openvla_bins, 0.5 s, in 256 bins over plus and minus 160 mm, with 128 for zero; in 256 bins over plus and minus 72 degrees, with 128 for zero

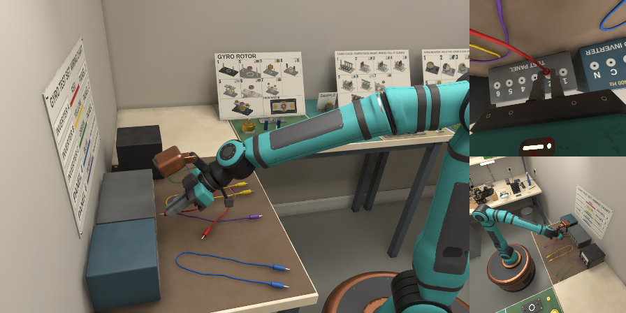R -170 143 915, -78 61 15, 24 51 -83, 12. Base. Camera 663, 4 -86 -51

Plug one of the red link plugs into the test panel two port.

123 129 129 127 128 129 0 128 128 128
